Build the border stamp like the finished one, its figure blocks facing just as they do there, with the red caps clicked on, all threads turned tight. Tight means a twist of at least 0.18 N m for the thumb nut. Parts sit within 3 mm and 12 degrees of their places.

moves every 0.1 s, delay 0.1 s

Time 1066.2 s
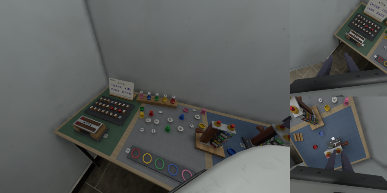C540 R654592309499600500578500562026e633532236 L389562273484593534590500543049e373524184 E475540

hold
R500504500
R500511500
R500512500
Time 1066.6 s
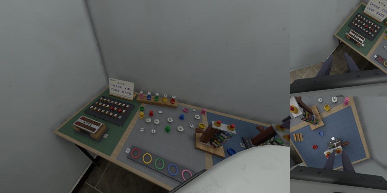C540 R654594309499600500578500562026e634532237 L389562273484593534590500543049e373524184 E475540

hold
R500501500
hold
hold
R500500500500500500474
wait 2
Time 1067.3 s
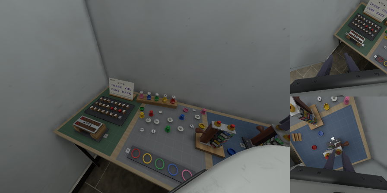C540 R654596309499600500578500562026e634533236 L389562273484593534590500543049e373524184 E475540

hold
hold
hold
hold
R501499500
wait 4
R501498500500500499540
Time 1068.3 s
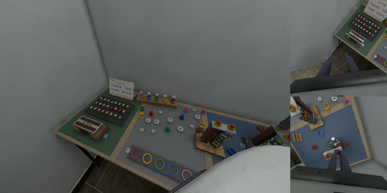C540 R654596308499600500578501562013e634533236 L389562273484593534590500543049e373524184 E475540

R501498500500500499540
R501498500500500500540
R501498500500500500540
R500500500500500500528
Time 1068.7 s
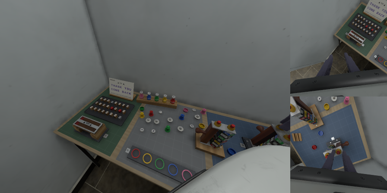C540 R654596308499600500579500562043e634533236 L389562273484593534590500543049e373524184 E475540

hold
hold
hold
hold
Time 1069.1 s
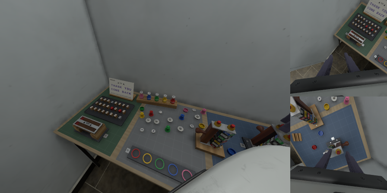C540 R654596308500600500579500562060e634533236 L389562273484593534591500543049e373524184 E475540

hold
R495496501
R488489503
R475483507502502501500
R460479512503504502500e500502499
